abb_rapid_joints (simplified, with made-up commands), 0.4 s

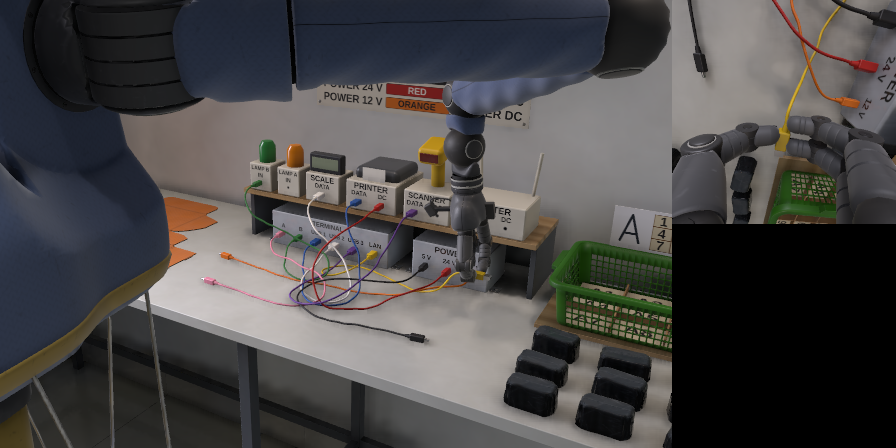R joints 97 60 -116 105 -74 -9 133, 692 -489 90, 2 -13 -99, 100 3 2, 7, tips 0 -16 159, 15 12 159, -15 14 160. Torso joints 775. Base. Camera -550 -763 662, 85 39 -35, 42 -91 0
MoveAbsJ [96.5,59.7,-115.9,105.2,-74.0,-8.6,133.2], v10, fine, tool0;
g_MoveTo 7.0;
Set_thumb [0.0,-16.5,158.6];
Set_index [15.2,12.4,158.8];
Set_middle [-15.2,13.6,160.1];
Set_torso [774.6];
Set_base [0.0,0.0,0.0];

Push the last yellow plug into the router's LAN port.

MoveAbsJ [97.1,60.5,-115.5,106.9,-72.9,-9.7,117.0], v50, fine, tool0;
g_MoveTo 0.0;
Set_thumb [0.0,-2.8,150.4];
Set_index [15.2,3.6,154.4];
Set_middle [-15.2,2.0,154.1];
Set_torso [783.6];
Set_base [-0.1,0.0,0.0];
